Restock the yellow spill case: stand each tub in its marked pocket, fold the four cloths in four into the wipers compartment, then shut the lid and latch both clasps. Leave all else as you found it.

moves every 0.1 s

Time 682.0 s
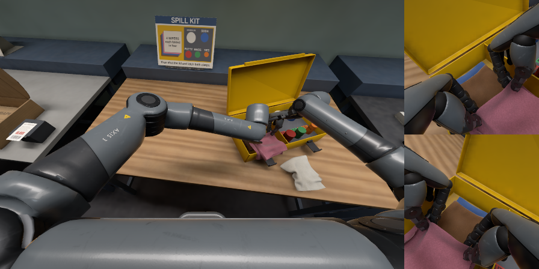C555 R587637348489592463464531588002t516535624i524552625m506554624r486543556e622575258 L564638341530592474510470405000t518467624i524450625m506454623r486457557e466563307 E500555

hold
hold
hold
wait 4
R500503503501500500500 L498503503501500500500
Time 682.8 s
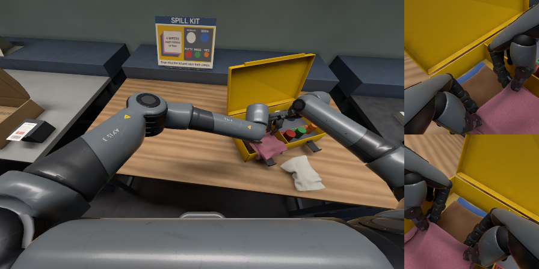C555 R587637348489592463464531588002t516535624i524552625m506554624r486543556e622575258 L564638341530592474510470405000t518467624i524450625m506454623r486457557e466563307 E500555

R500506506502500500500 L497506506502500501500
R499508509502500500500 L496509509502501501500
R498508511503500500500 L495510511503501501500
R498509512503500501500 L495510512503500501500e503500499
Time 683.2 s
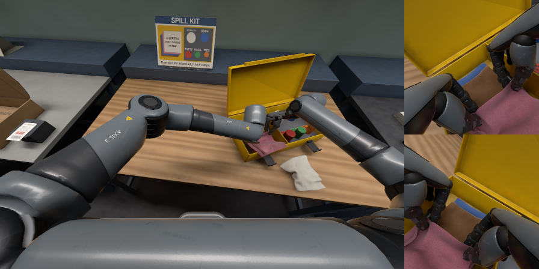C555 R587639351488593465464529589002t516535624i524552625m506554624r486543556e620577260 L563641344529593476510472404000t518467624i524450625m506454623r486457557e467565306 E500555

R498509511503501501500 L495510512503500501500e504500499
R498509511504501500500 L495509513503501501500e502504498
R498509512504500500500 L494509512504501501500
R498508513504500501500 L494508512505500501500
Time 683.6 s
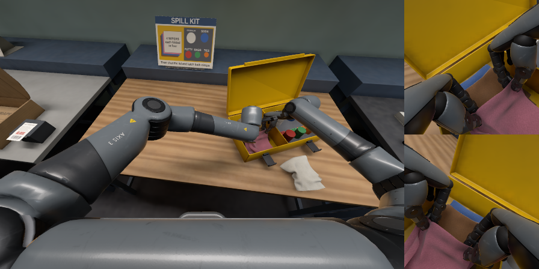C555 R585644357487595470464523590002t516535624i524552625m506554624r486543556e617580262 L561645350527594481509478403000t518467624i524450625m506454623r486457557e468566305 E500555

R497507513505500501500 L495508513505500502500
R498506513506500501500 L495508513505500502500
R498506513506500501500 L494507513505500502500
R498505512505500501500 L495506513505500501500
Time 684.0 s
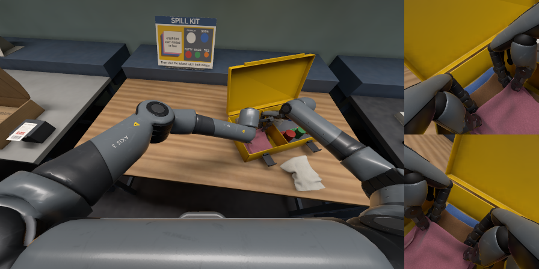C555 R583647362485596477464516592002t516535624i524553625m506554624r486543556e615583264 L560648356525596487510485402000t518467624i524450625m506454623r486457557e470568304 E500555

R498505512505500501500 L495505513505500501500
R498504512506500501500 L494504512506500502500
R497503512506500501500m500492496 L494503512506499502500
R498502511505500501500 L495503511505499501500
